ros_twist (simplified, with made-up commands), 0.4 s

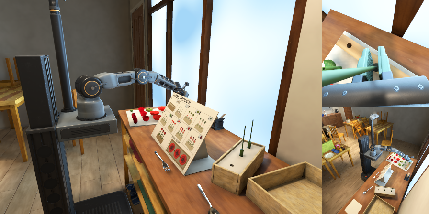R 794 244 122, 65 40 -64, 53 -85 0, 13. Base. Camera 33 -1050 500, 37 88 -28, 92 -39 0

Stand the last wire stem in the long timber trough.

twist: {linear: {x: -0.010, y: -0.018, z: 0.218}, angular: {x: 0.00, y: 0.00, z: 0.00}}
gripper: {position: 0.000}
cmd_vel: {linear: {x: 0.000, y: 0.000}, angular: {z: 0.000}}
